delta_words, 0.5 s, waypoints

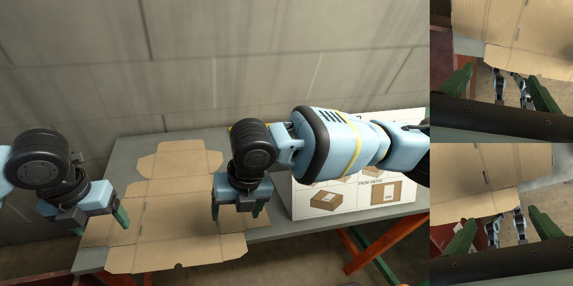R 48 418 243, -6 100 -1, 99 6 11, 85. L -245 412 210, 7 100 0, 99 -7 12, 87. Base. Head -10 40. Camera 553, 0 64 77, 100 0 0

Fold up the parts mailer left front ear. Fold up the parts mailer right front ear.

R down 94 tipaway 0 close 5 L right 1 down 92 close 8 B500500500 E501500
